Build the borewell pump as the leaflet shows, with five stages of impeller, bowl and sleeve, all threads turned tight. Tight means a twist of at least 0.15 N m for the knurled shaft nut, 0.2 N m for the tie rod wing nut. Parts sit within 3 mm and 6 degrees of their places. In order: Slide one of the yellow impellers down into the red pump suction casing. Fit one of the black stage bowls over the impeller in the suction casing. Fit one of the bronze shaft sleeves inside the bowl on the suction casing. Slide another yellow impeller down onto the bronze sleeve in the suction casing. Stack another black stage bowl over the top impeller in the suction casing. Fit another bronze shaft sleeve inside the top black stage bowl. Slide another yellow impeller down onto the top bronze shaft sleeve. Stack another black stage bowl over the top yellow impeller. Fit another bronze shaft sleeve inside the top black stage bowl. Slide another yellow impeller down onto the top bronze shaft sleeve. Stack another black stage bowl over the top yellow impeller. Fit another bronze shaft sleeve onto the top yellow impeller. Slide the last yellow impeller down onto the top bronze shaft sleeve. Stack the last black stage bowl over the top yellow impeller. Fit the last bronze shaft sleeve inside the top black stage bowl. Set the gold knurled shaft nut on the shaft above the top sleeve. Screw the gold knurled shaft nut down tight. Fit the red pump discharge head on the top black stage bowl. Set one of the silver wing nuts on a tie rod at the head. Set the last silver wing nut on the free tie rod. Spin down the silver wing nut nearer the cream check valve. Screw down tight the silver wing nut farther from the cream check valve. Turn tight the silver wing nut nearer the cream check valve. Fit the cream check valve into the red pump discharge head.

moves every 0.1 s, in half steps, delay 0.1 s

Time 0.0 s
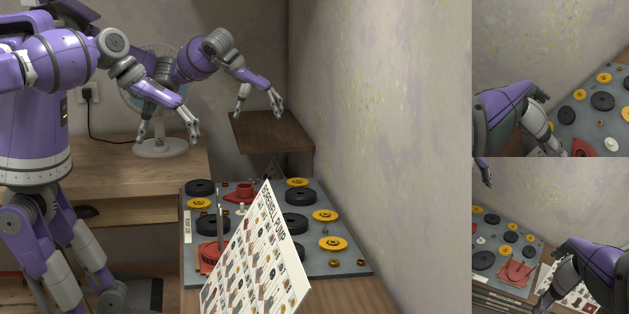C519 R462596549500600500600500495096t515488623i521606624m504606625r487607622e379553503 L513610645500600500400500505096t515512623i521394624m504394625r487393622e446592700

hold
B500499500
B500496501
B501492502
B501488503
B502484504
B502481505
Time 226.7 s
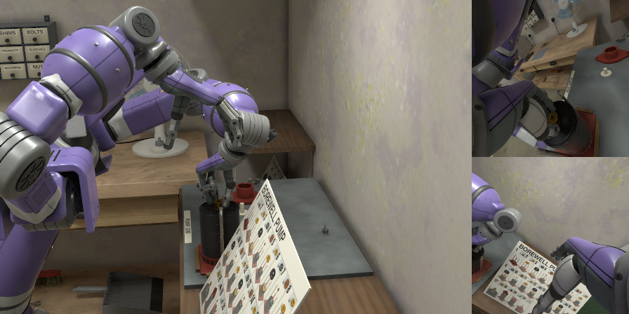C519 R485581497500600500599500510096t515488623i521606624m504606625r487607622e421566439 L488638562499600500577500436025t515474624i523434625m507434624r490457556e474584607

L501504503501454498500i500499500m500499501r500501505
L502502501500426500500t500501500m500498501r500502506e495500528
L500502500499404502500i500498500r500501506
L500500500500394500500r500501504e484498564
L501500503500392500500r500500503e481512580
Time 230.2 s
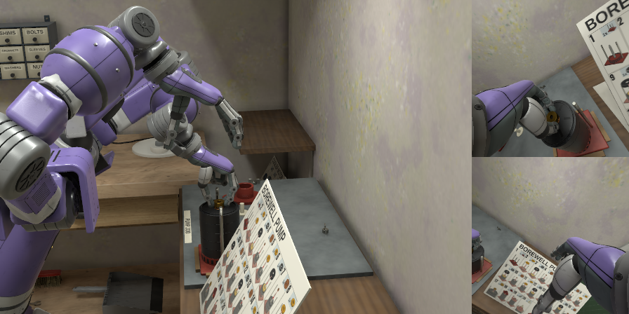C519 R485581497500600500599500510096t515488623i521606624m504606625r487607622e421566439 L488638562500600500401500484018t515469624i523436625m506437625r490459559e463577630

L501502498500606500500t502477492r500499497
L501500498500602500500e462554574
L501502498497600501500
L499502497497598501500
L499500497498598499500
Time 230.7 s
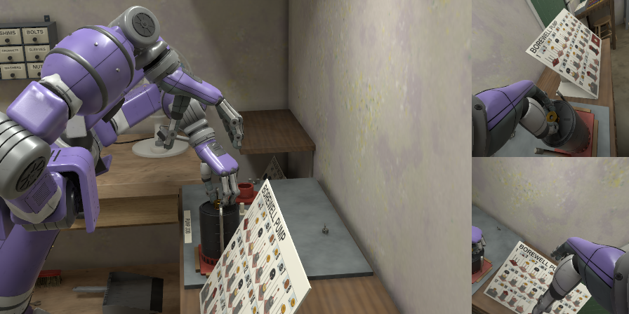C519 R485581497500600500599500510096t515488623i521606624m504606625r487607622e421566439 L488638562499600500430500572018t515469624i523436625m506437625r490458556e453590652

L499502496500600500500e520554498
L499502497500602500500
L499500497500608500500
L497502497502610501500
L497502497501610503500
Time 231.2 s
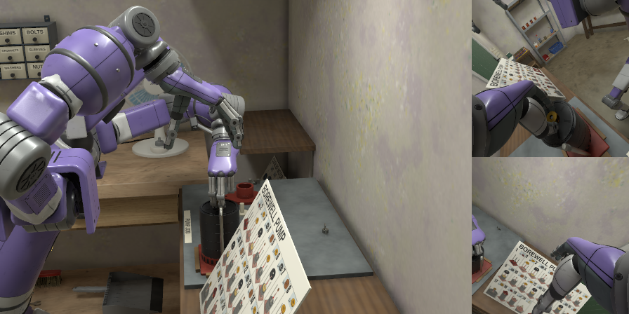C519 R485581497500600500599500510096t515488623i521606624m504606625r487607622e421567439 L488638562501600500517500599018t515469624i523436625m506437625r490458556e458603650

L497500497501612503500e557512417
L497500497502610501500e550494413
L494500498503610499500e545490409
L496500499502610501500e533474414
L496500499502612501500e524442415
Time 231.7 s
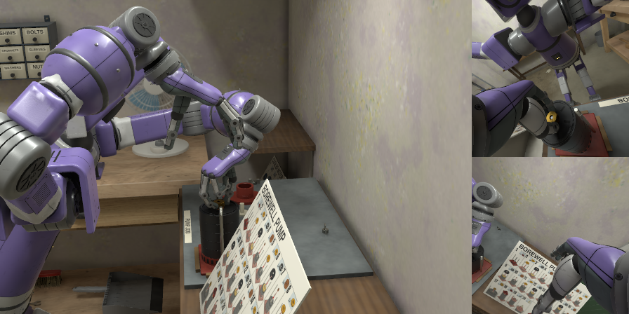C519 R485581497500600500599500510096t515488623i521606624m504606625r487607622e421566439 L488638562500600498593500537018t515470624i523436625m506438625r490458556e472606629

L496500499503608499500e509420423
L496500501503610499500t500480493i499509497m500507497r500499500e499416429
L497500501504596499500t500491498i500504499m500503499e491426441
L497498501504576499500t499500500i500499500m500499500r500501500e489442455
L497498501504546499500t500501500m500499500r500501500
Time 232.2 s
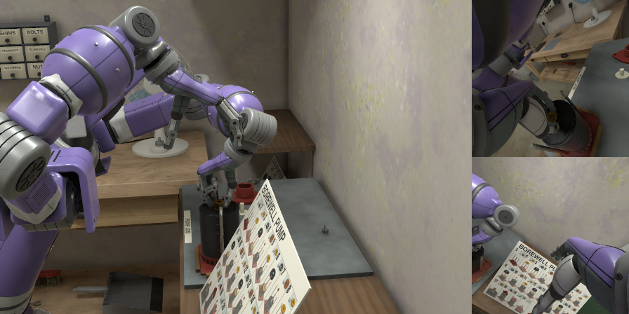C519 R485581497500600500599500510096t515488623i521606624m504606625r487607622e421566439 L488639562499600499585500447019t516470624i524436625m506438625r490457556e474588610

L499500502503520499500t500501500i499498500m500498500
Lt500501500i500498500m500497500
Lt499502500i500497500m500496500
Lt499502499i500499500
L500500500500498500500m500499500
